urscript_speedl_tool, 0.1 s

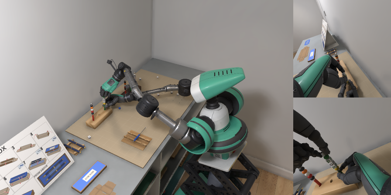R -262 1018 1317, -71 37 -60, -65 -1 76, 0, tips 16 37 124, 17 56 126, 6 45 63, -10 43 56, -22 42 51. L -263 922 1311, -32 92 23, 58 0 81, 2, tips 15 -34 124, 16 -59 126, 6 -43 74, -10 -40 66, -21 -39 59. Base. Camera 1092, 0 58 81, 100 -1 0

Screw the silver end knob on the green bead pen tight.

speedl(in_tool([0.000, 0.000, 0.000, 0.00, 0.00, 0.00]), a=5) # right
rq_move(255) # right
set_thumb([0.000, 0.000, 0.000]) # right
set_index([0.000, 0.000, 0.000]) # right
set_middle([0.000, 0.000, 0.000]) # right
set_ring([0.000, 0.000, 0.000]) # right
set_little([0.000, 0.000, 0.000]) # right
speedl(in_tool([0.002, -0.004, 0.000, -0.33, 0.00, 0.77]), a=5) # left
rq_move(255) # left
set_thumb([0.000, 0.000, 0.000]) # left
set_index([0.000, 0.000, 0.000]) # left
set_middle([0.000, 0.000, 0.000]) # left
set_ring([0.000, 0.000, 0.000]) # left
set_little([0.000, 0.000, 0.000]) # left
set_base([0.000, 0.000, 0.00])
